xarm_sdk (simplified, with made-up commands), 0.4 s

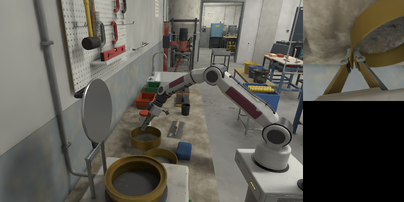R 677 -311 892, 51 15 -85, -30 96 -1, 2. Camera 594 842 1540, 2 -93 -37, -100 -2 0
arm.set_servo_cartesian([677.4, -311.0, 891.8, -179.5, 31.8, -162.6])
arm.set_gripper_position(11)

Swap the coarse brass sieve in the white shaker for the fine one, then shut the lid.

arm.set_servo_cartesian([677.3, -310.8, 913.6, -180.2, 31.9, -163.0])
arm.set_gripper_position(0)
